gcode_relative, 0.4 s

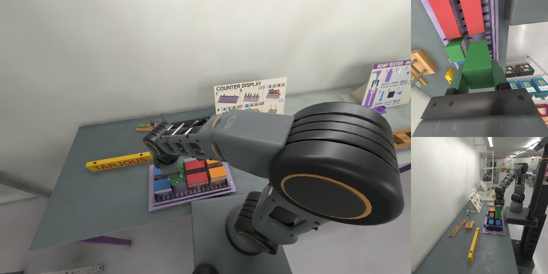R 262 242 208, 0 0 -100, -100 -9 0, 44. Base. Camera 14 157 709, 61 -8 -79, -13 -99 0

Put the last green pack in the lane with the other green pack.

G91 G1 X0.1 Y0.7 Z-25.8 A-0.1 B0.1 C-0.2 S39.4
